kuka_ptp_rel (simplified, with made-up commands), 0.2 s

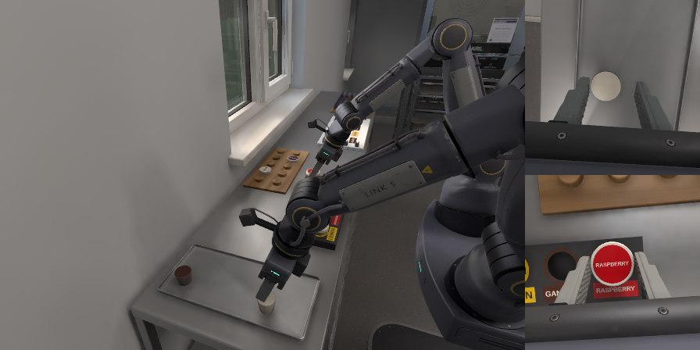R joints -20 26 -14 109 -37 26 34, 518 -177 57, 42 0 -91, 1 -100 0, 46. L joints 7 17 -9 105 -19 34 -4, 493 339 71, 34 0 -94, 0 -100 0, 48. Torso joints 503. Base. Camera 335 729 556, 33 -81 -49, -93 -37 -3

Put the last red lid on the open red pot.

R: PTP_REL {A1 -0.05, A2 0.77, A3 -0.46, A4 0.29, A5 -0.46, A6 -1.10, A7 0.57}
R: GRIP(43.3)
L: PTP_REL {A1 1.36, A2 1.36, A3 -0.15, A4 0.39, A5 0.47, A6 -2.13, A7 -1.26}
